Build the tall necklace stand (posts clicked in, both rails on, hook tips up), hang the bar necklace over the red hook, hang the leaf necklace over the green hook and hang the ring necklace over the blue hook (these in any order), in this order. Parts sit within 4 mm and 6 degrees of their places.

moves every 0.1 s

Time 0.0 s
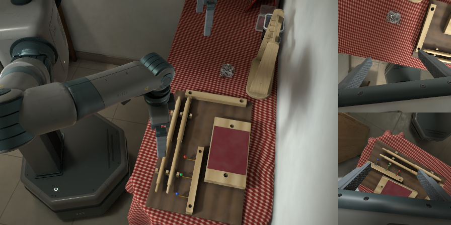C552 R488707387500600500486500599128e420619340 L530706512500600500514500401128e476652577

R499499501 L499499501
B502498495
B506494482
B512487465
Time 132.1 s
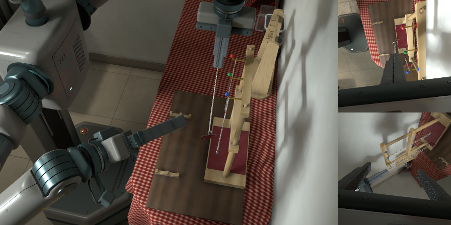C552 R494660363574533559444579526128e375675293 L529660412500600500598500479000e495610489

hold
hold
hold
hold
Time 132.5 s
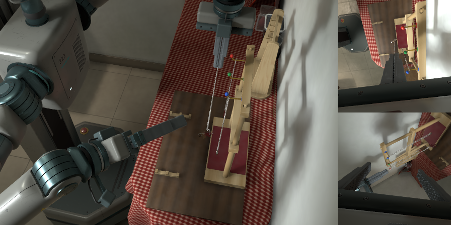C552 R494660363574533559444579526128e375675293 L529660412500600500598500479000e495610489

hold
hold
hold
hold
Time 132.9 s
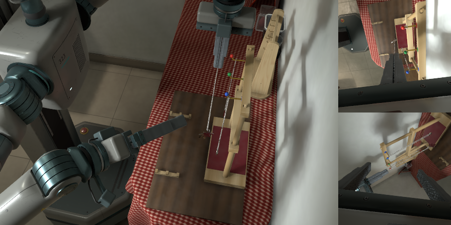C552 R494660363574533559444579526128e375675293 L529660412500600500598500479000e495610489

hold
hold
hold
hold
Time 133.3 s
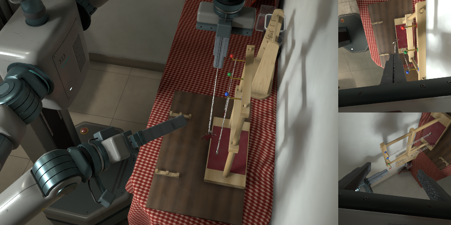C552 R494660363574533559444579526128e375675293 L529660412500600500598500479000e495610489

hold
hold
hold
hold
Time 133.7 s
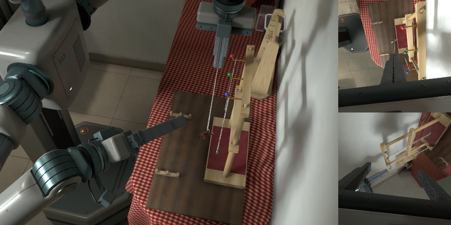C552 R494660363574533559444579526128e375675293 L529660412500600500598500479000e495610489

hold
hold
hold
hold
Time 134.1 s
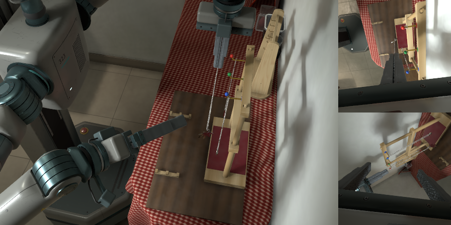C552 R494660363574533559444579526128e375675293 L529660412500600500598500479000e495610489

hold
hold
hold
hold
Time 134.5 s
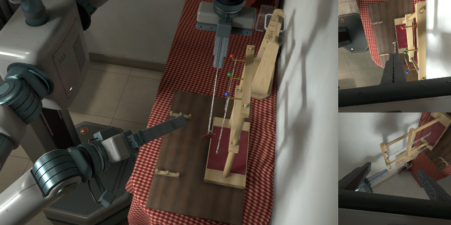C552 R494660363574533559444579526128e375675293 L529660412500600500598500479000e495610489

hold
hold
hold
hold
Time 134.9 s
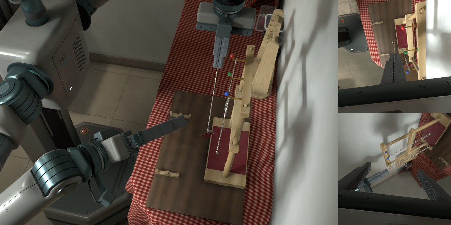C552 R494660363574533559444579526128e375675293 L529660412500600500598500479000e495610489

hold
hold
hold
hold
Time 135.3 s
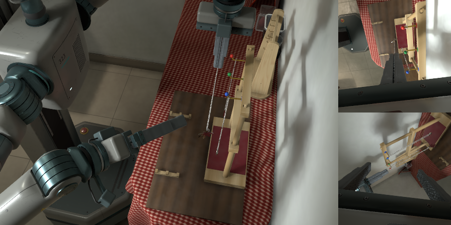C552 R494660363574533559444579526128e375675293 L529660412500600500598500479000e495610489

L502501502
L505504502
L509506502500500499500
L511507501499500497500
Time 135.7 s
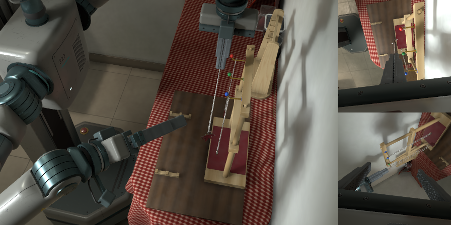C552 R494660363574533559444579526128e375675293 L531662412501600500598500479000e495611489

L512505500499500494500
L512502499498500492500
L513500499498500489500
L515499498497500488500
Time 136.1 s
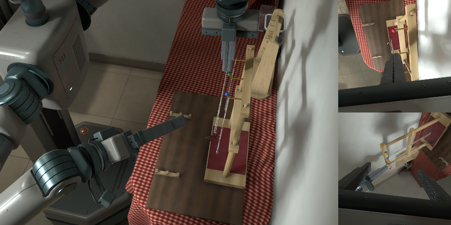C552 R494660363574533559444579526128e375675293 L536663411510599498597490479000e495610490

L516500498497500487500
L516499498497500487500
L511500495497500487500e492490503
L506500491497500486500
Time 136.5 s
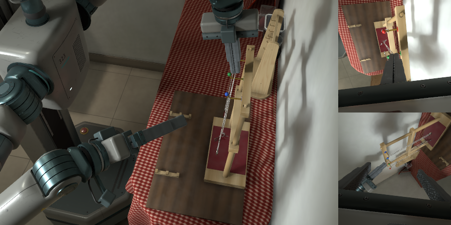C552 R494660363574533559444579526128e375675293 L541663410525597495594474480000e494607493

L500501487497500486500
L497501485497500487500
L496505488497500489500
L497508492498500492500
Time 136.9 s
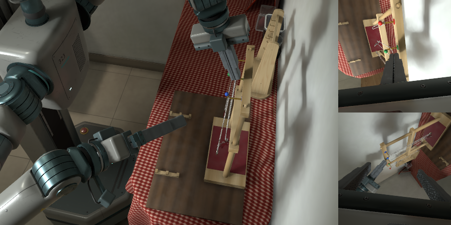C552 R494660362574533559444579526128e374675293 L541665405540591492589460481000e489603492

L498513497
L499516500
L499518501
L499518502
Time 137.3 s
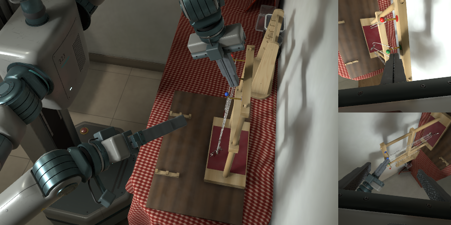C552 R494660363574533559444579526128e375675293 L541670404542590491588457481000e490603492

L498517502
L498515502
L498510502
L499505501
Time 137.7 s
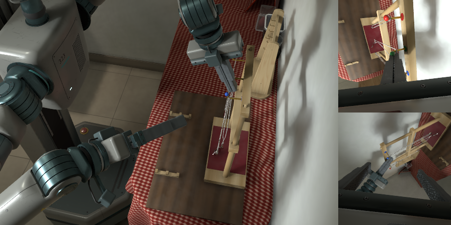C552 R494660363574533559444579526128e375675293 L540675404542590491588457481000e491605492

hold
hold
hold
hold
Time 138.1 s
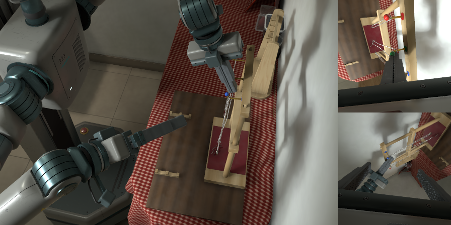C552 R494660363574533559444579526128e374675293 L540676404542590491588457481000e491605492

hold
hold
hold
hold
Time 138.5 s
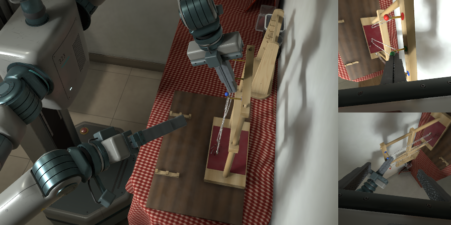C552 R494660363574533559444579526128e374675293 L540676404542591491588457481000e491605492

hold
hold
hold
hold
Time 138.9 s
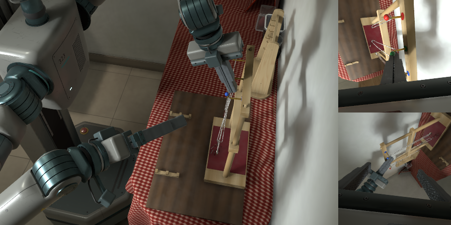C552 R494660363574533559444579526128e374675293 L540676404542591491588457481000e491605492

hold
hold
hold
hold
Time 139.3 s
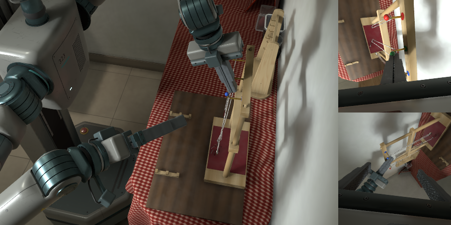C552 R494660363574533559444579526128e375675293 L540676404542591491588457481000e491605492

hold
hold
hold
hold
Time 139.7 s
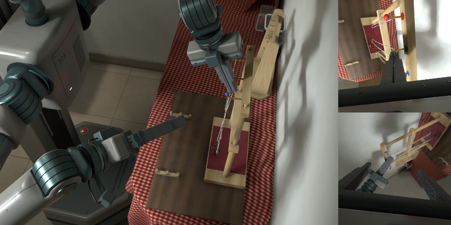C552 R494660363574533559444579526128e375675293 L540676404542591491588457481000e491605492

hold
hold
hold
hold
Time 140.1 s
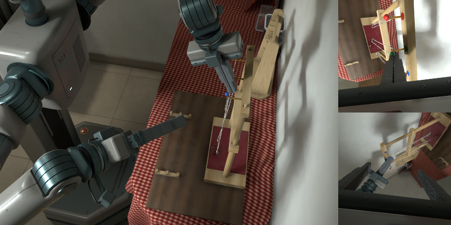C552 R494660363574533559444579526128e375675293 L540676404542591491588457481000e491605492

hold
hold
hold
hold
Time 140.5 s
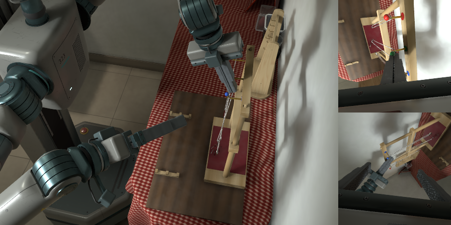C552 R494660363574533559444579526128e375675293 L540676404542591491588457481000e491605492

hold
hold
hold
hold
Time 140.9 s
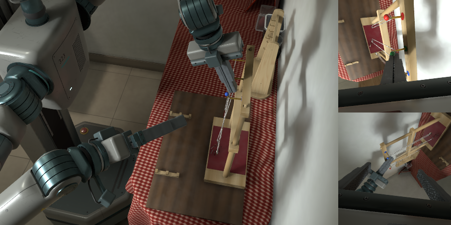C552 R494660363574533559444579526128e375675293 L540676404542591491588457481000e491605492

hold
hold
hold
hold
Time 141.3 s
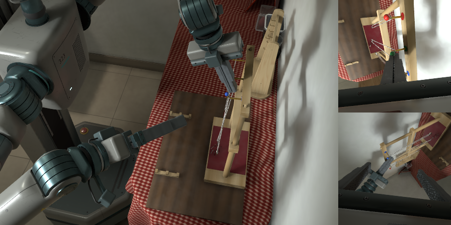C552 R494660363574533559444579526128e375675293 L540676404542591491588457481000e491605492

hold
hold
hold
hold
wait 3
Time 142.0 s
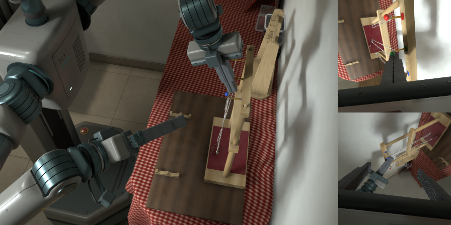C552 R494660363574533559444579526128e375675293 L540676404542591491588457481000e491605492

hold
hold
hold
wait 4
L499499502500500500518
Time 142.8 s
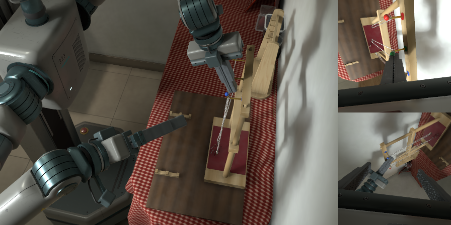C552 R494660363574533559444579526128e375675293 L540676404542591491588457481004e491605492

hold
hold
hold
hold
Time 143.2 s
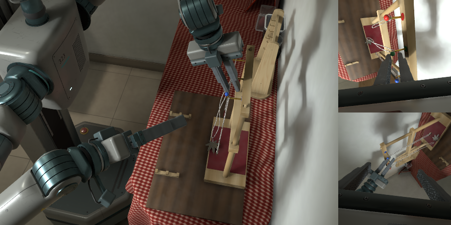C552 R494660363574533559444579526128e375675293 L540676404542591491589458481019e491605492

hold
hold
hold
L499498501
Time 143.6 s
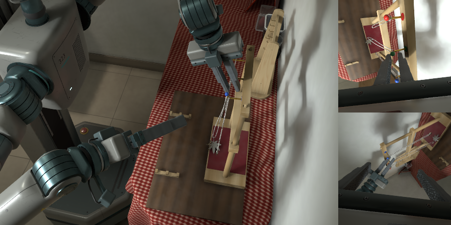C552 R494660363574533559444579526128e375675293 L540676404542591491589458481019e491605492

L497493501
L493487501500500500503
L487479503
L481473506500500500510e486487504
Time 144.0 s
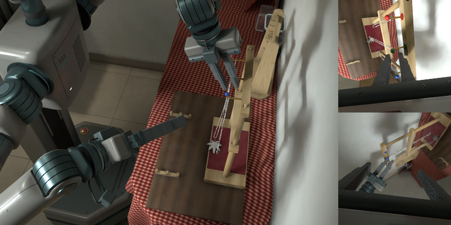C552 R494660362574533559444579526128e374675293 L539672404541591491589458481022e490603493

L472473515e482482514
L464476524500500500514
L456480534
L453482539500500500510
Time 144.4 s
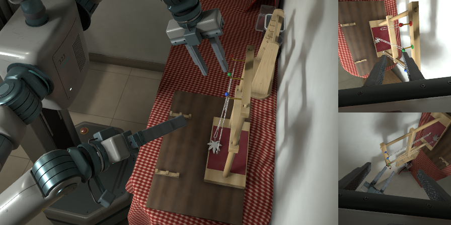C552 R494660362574533559444579526128e375675293 L526663412542590491588457481055e483596500

L453484539
L457486536500500501505e478483534
L465489529
L474492522
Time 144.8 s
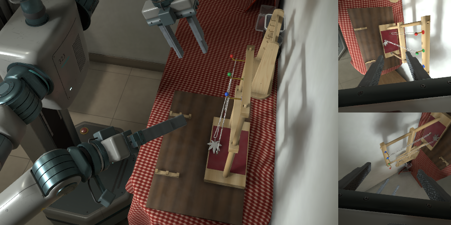C552 R494660363574533559444579526128e375675293 L512659424542590490588457481061e476590514

L484495514
hold
hold
hold
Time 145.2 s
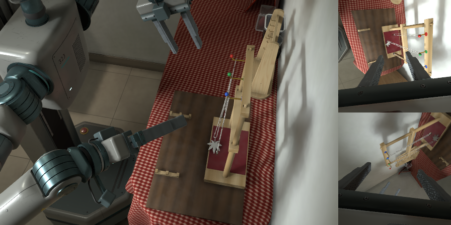C552 R494660362574533559444579526128e375675293 L510658426541591491589458481061e474588517

hold
hold
hold
hold
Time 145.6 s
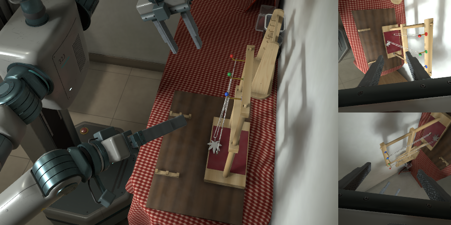C552 R494660363574533559444579526128e375675293 L509658426541591491589458481061e474589517

hold
hold
hold
hold
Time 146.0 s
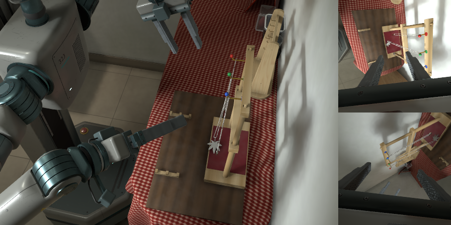C552 R494660363574533559444579526128e375675293 L509658426541591491589458481061e474589517

done
